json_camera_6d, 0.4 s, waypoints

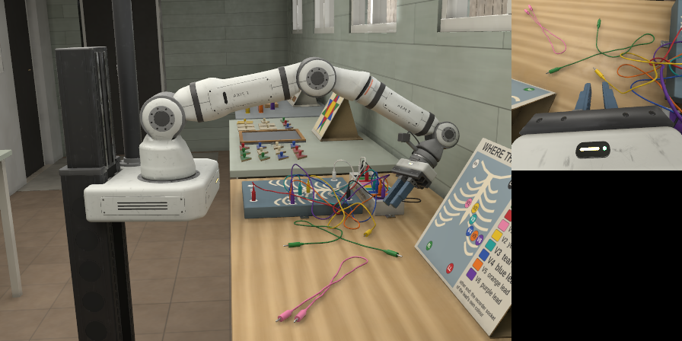R 351 79 1477, -63 76 -15, -40 -14 91, 20. Base. Camera 1312, -3 -97 -23
{"arm": {"position": [0.351, 0.079, 1.477], "rotation": [-0.671, -0.629, -0.392, -0.395, -0.144, 0.907], "gripper": 0.020}, "base": [0.000, 0.000, 0.000]}

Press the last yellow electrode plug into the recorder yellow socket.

{"arm": {"position": [0.349, 0.101, 1.482], "rotation": [-0.661, -0.630, -0.408, -0.370, -0.199, 0.907], "gripper": 0.020}, "base": [0.000, 0.000, 0.000]}
